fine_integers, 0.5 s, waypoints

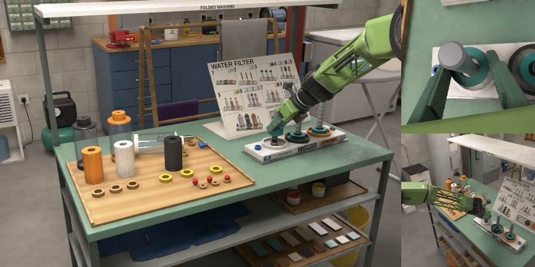R 1163 -119 95, 60 23 -76, 35 -94 -1, 51. Base. Camera 63 578 592, 86 -33 -38, -36 -93 0
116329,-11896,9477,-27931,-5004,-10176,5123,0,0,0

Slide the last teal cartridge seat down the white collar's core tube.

116268,-11844,6576,-27936,-5009,-10174,4160,1,-5,1
